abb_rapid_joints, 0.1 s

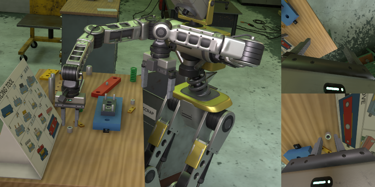R joints 87 17 -104 56 -84 77 -7, 570 -128 41, 0 0 -100, 72 -69 0, 38. L joints 114 43 -97 96 -71 98 -127, 446 195 265, 0 0 -100, 0 100 0, 110. Torso joints 379. Base. Camera 1494 1148 833, -66 -65 -38, -72 69 7
T_ROB_R: MoveAbsJ [87.2,16.8,-103.5,56.4,-84.4,76.5,-7.2], vmax, fine, tool0;
T_ROB_R: g_MoveTo 37.7;
T_ROB_L: MoveAbsJ [114.3,43.1,-96.6,96.0,-71.2,98.2,-126.6], vmax, fine, tool0;
T_ROB_L: g_MoveTo 110.0;
Set_torso [379.3];
Set_base [0.0,0.0,0.0];

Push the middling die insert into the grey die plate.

T_ROB_R: MoveAbsJ [86.0,16.6,-103.8,56.0,-84.9,75.3,-7.3], vmax, fine, tool0;
